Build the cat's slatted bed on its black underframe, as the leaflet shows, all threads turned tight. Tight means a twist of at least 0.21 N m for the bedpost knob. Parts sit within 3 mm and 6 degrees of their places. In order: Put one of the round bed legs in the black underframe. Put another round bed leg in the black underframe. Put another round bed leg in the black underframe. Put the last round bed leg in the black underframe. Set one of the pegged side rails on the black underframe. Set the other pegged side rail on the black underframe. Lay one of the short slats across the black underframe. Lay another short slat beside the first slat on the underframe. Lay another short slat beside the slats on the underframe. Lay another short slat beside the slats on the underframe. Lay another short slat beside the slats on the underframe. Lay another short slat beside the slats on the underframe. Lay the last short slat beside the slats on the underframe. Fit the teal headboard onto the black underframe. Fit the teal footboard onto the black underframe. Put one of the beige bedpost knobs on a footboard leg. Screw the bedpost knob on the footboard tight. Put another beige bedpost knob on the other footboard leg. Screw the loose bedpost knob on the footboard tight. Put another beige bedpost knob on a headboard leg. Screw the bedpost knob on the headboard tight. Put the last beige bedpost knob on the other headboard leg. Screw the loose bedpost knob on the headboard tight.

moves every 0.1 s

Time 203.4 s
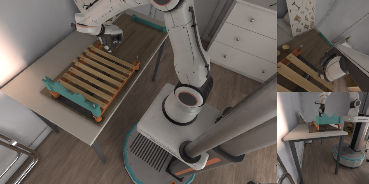C558 R476671436515599500546493589022t521545677i533588678m509588678r486557594l470555584e524546358

R530506546
R530506546503500501500
R529506545503500501500
R529506545502500502500
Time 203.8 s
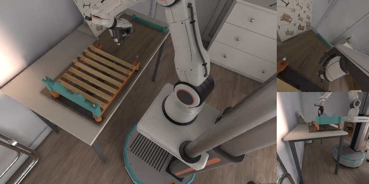C558 R487674456513599501546493588022t521545677i533588678m509588678r486557594l470555584e527548366

R530506545502500502500
R530506546
R529507545503500501500
R529506545
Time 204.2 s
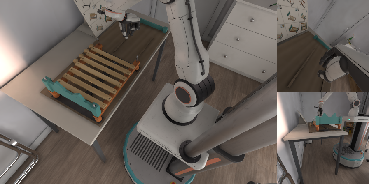C558 R499677476511599502546494588022t521545677i533588678m509588678r486557594l470555584e530551376

R530506545503500501500
R529506545502500502500
R530506545
R530506546503500501500
